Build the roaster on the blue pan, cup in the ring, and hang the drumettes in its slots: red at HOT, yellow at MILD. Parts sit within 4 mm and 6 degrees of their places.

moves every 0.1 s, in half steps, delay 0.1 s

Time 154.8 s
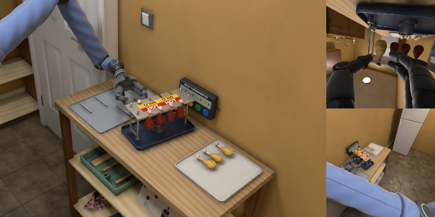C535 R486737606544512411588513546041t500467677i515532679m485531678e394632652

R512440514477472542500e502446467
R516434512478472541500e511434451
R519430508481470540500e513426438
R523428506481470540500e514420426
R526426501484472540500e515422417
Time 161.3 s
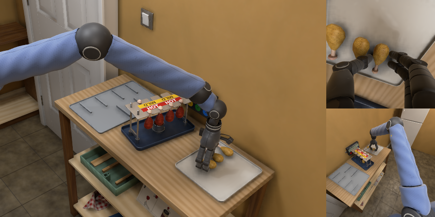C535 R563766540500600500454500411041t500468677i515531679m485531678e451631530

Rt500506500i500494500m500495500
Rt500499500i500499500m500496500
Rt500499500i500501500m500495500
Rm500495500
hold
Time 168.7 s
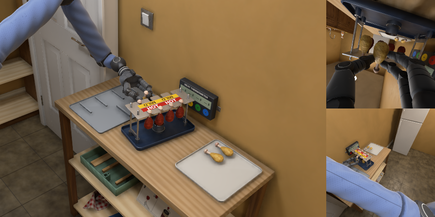C535 R495738612552514416582520554021t500474676i515525677m485509677e401634648

R500498493e499516509
R504498488500502500500i500494498m500494498e494520515
R508498481501504498500e488522521
R510498475501504498500e498522513
R513500472501504498500e510518503
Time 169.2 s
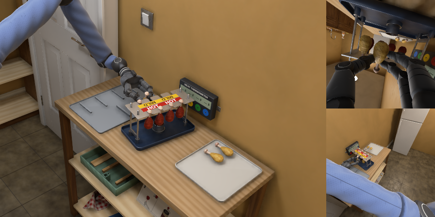C535 R497739609551514415583519553021t500474676i515525677m485509678e399635650

R513500472
R512498477
R510498480
R505498486
R503498492
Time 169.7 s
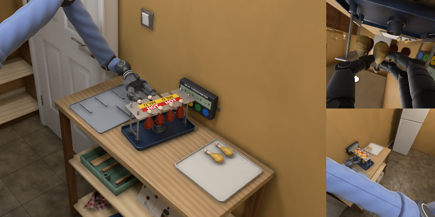C535 R500739603549514414584518551021t500474676i515524677m485509678e402635648

R501498496
hold
R498496496
hold
hold
hold
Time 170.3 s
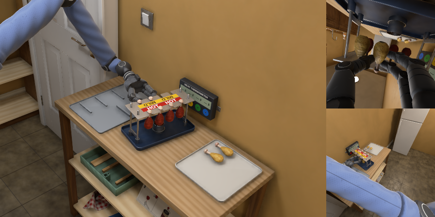C535 R501739603550514414584518551020t500474676i515524677m485509678e403635648

hold
hold
R498496496
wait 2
R497500498
R497502498t500506498i500496499m500495498
Rt500502500i500499500m500498500
R498500499t500499500i500501500m500501500
Rt500498500i500502500m500502500
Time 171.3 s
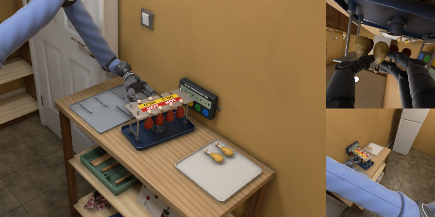C535 R501740603550514414584518551022t500473676i515525677m485510678e403636648

R497498498t500497500i500503500m500504500
R493496503t500496500i500504500m500505500
R490494510
R485492524t500499500m500507500
R482488539498498503500t500499500i500502500m500515500
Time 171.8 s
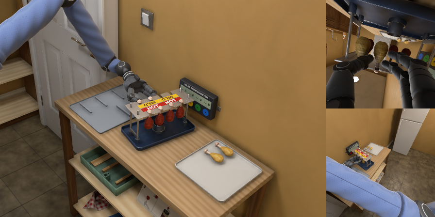C535 R500740605550514414584518551031t500468676i515529677m485515678e401636649

R484474550495492511500t500499500m500516500e465502524
R491460553492486519500i500502501
R506446546487480528500t500499500
R523436536484474536500e493446473
R538430522484468540500e511428447
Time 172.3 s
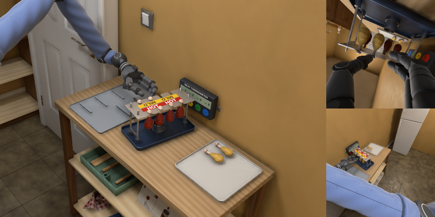C535 R499731618557517419573536559042t500467676i515532678m485531678e393626649

R549428508484466543500e517418431
R556430498485466541500e517418421
R560432492486464539500e520420414
R562442483489464539500
R562448476492464536500
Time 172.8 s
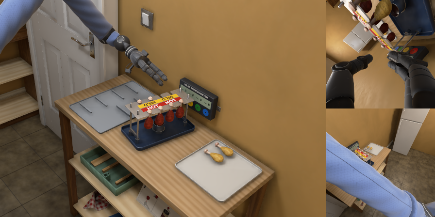C535 R514714619570531436532566568042t500467676i515532678m485532678e397602626

R563456467492462536500
R565464461492460536500
R567472452494458535500
R566480446494456535500
R565490441494454535500e536468375
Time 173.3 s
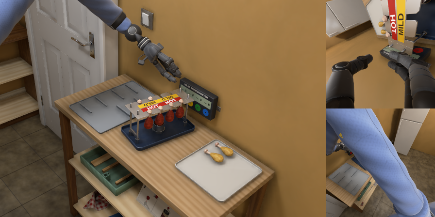C535 R532706610575552459484574565042t500467676i515532678m485532678e402585593

R562498438493454534500e535482382
R558508436494454533500e541494384
R556516432494452533500e545504389
R553522430494452533500e548514399
R549528429493452530500e551526411
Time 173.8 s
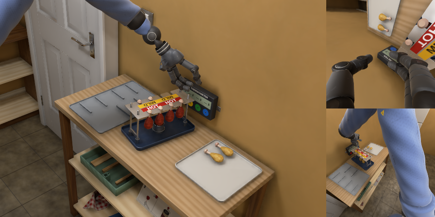C535 R549709594567573484438566543042t500467676i515532678m485532678e410581563

R545534431492452529500e554536425
R542538432492452529500e559544439
R538542434492450529500e562552451
R535544434491450526500
R531548436490452525500
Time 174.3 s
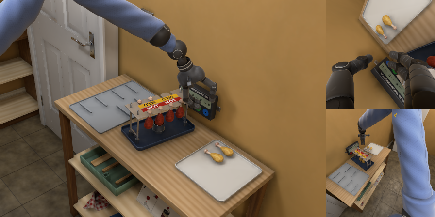C535 R560720576546589503411546504042t500467676i515532678m485532678e423591548

R528550441489452526500
R526552447489450526500
R525552449488450523500
R521552451486452522500
R517552456485452524500
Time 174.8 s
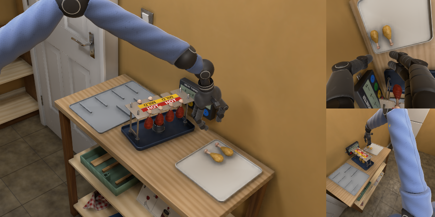C535 R567735562521598508412522458042t500467676i515532678m485532678e439609546

R512552462485456521500
R512554467487460518500
R507544473491470513500
R504534481494482508500
R501516488495490504500
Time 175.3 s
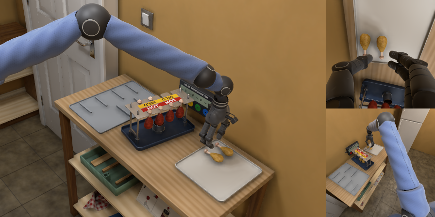C535 R570749553501600501430502428042t500467676i515532678m485532678e450627551

R498504496
hold
hold
hold
hold
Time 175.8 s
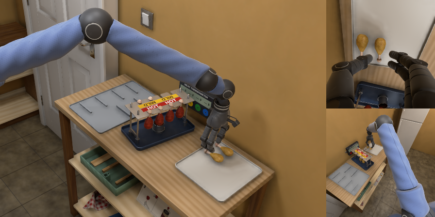C535 R570751552500600499432500426042t500467676i515532678m485532678e450628552

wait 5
R497496500
hold
hold
R498498499
R502508497
R507518493503500500500
R510532490
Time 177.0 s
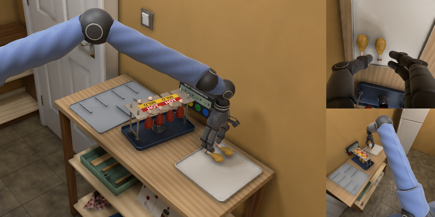C535 R571752552500600500432500426042t500467676i515532678m485532678e451630551

R510542490500502500500
R506542495500502500500
R500538497t500503500i500497500m500497500
R498526499i500497499m500498499
R497518498i500497500m500497500
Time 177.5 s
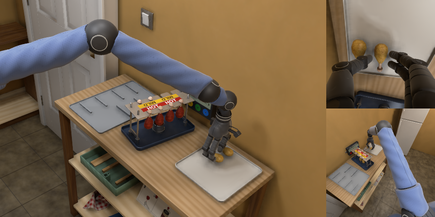C535 R573763550500600501432500427040t500468676i515531678m485531678e455638550

R497508498t500503499i500497499
Rt500506498i500495499m500495499
Rt500500501i500500501m500499500
Rt500498501i500501501m500496501
R497496500m500497501
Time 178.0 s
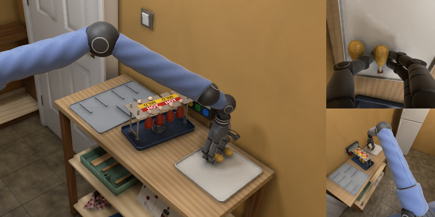C535 R573766550500600501432500427034t500471676i515529678m485527677e455638550

Rm500496500
Rm500494500
Rm500494500
Rm500495500
Rm500494500
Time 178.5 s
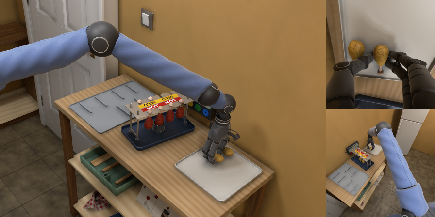C535 R573765550500600501432500427033t500469677i515529679m485520678e455638550

Rm500494500
Rm500494500
Rm500494500
Rt500501499i500498499m500498499
Rt500505499i500496499m500498499
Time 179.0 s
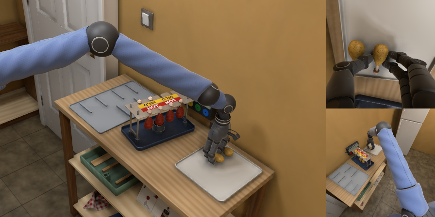C535 R573765550500600501432500427030t500469677i515529679m485514679e455638550

Rt500507498i500494498m500497498
Rt500505499i500496499m500498499
Rt500505499i500496499m500497498
R498496499t500506498i500496499m500496498
Ri500495499
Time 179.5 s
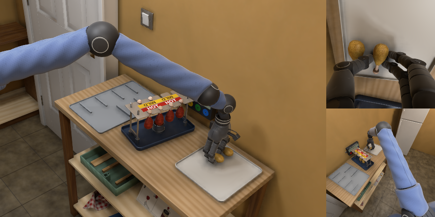C535 R573766550500600501432500427027t500471676i515527678m485513678e455638550

Rt500506498
Rm500495499
R498492499t500506499i500495499
R497484498
R496470499501502498500t500507498i500495499m500495498
